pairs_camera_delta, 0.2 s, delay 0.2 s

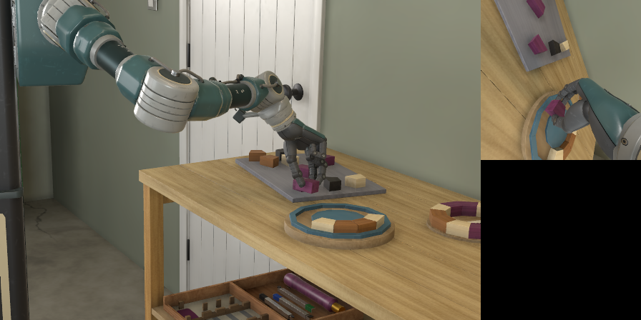R 148 44 1741, 18 98 -13, 74 -5 67, 27, tips 15 26 124, 24 68 125, 6 68 125, -10 42 56, -22 42 51. Base. Camera 565, 2 -97 -25

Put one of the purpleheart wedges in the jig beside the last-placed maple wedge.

position x=-10 y=+27 z=-87 rotation rx=-1.2 ry=+7.2 rz=+3.3 grip=-15 thumb thumb_x=+2 thumb_y=+19 thumb_z=-5 index index_x=-1 index_y=-10 index_z=-2 middle middle_x=-1 middle_y=-10 middle_z=-3 ring ring_x=+0 ring_y=+0 ring_z=+0 little little_x=+1 little_y=+0 little_z=+0 | base forward=+0 left=+0 turn_left=+0.0
